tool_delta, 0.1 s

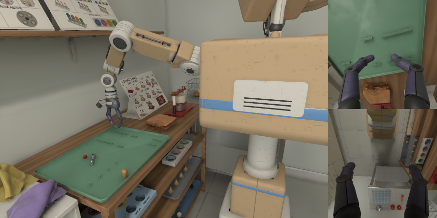R 473 190 941, 0 100 0, -88 0 47, 126, tips 0 -74 146, 0 74 147. L -274 410 985, 0 100 0, -77 0 64, 38, tips 0 28 146, 0 -27 147. Base. Camera 518, -2 33 94, 100 5 0

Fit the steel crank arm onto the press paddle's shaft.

R500500500500500500500t500500500i500500500 L537494507500501469501t500500500i500500500 B500500500
